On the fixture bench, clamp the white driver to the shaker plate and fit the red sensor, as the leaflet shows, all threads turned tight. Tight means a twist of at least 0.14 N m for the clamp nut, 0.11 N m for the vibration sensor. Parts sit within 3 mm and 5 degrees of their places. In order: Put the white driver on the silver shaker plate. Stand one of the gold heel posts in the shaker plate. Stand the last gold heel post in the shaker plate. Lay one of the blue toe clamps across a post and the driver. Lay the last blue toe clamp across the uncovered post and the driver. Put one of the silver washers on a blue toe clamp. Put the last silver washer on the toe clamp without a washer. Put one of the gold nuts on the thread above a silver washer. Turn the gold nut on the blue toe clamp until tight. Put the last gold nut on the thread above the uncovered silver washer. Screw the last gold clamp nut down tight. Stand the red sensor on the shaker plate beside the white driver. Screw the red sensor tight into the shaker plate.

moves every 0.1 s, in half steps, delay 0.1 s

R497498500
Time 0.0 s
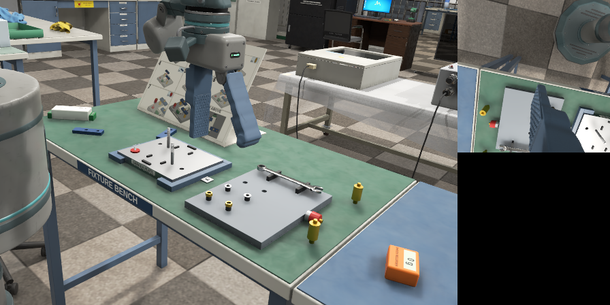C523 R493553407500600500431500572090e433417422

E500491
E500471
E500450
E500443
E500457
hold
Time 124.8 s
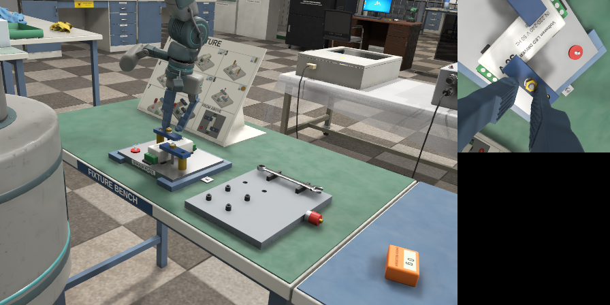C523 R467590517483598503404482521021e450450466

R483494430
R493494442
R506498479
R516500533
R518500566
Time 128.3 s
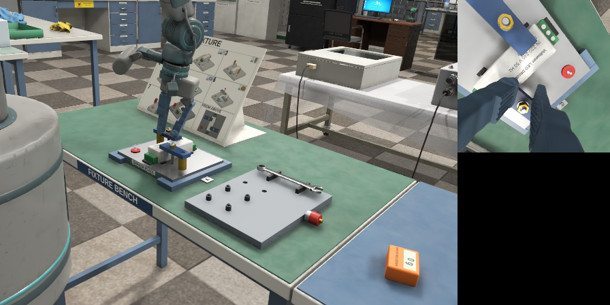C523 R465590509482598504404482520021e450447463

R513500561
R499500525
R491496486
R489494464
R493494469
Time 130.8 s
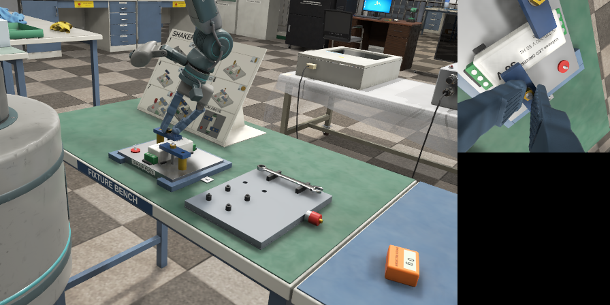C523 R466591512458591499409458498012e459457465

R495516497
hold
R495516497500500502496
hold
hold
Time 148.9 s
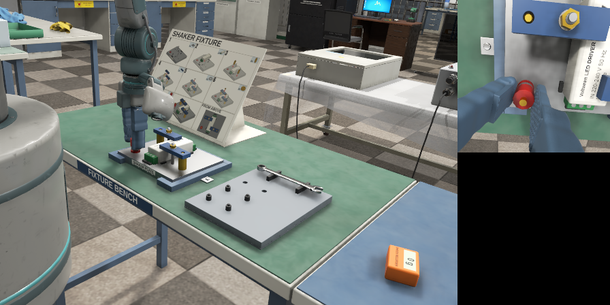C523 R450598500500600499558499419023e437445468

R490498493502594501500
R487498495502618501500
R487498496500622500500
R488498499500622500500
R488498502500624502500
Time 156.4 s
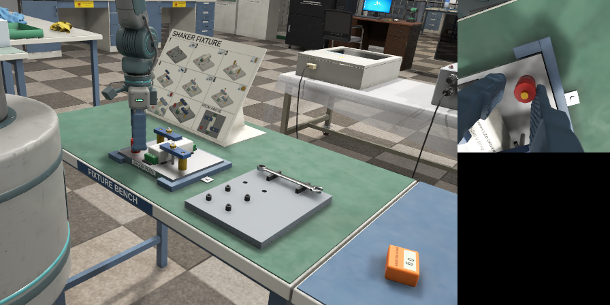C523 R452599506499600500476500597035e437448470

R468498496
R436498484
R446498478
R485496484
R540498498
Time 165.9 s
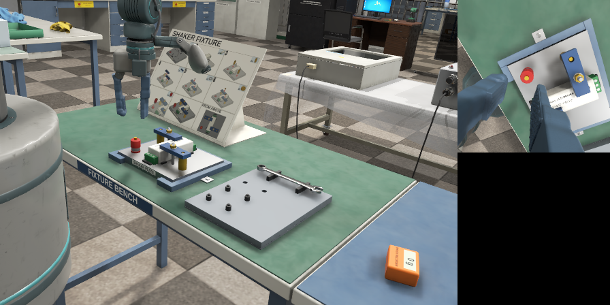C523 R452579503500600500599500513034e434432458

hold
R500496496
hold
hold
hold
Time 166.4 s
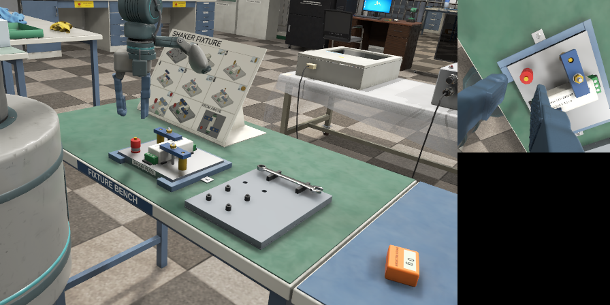C523 R452579503500600500599500513034e434432458

hold
hold
hold
hold
hold
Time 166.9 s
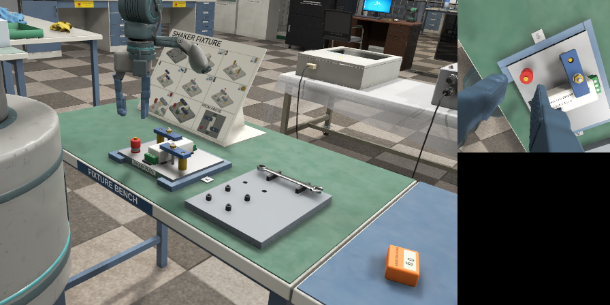C523 R452579503500600500599500513034e434432458

done
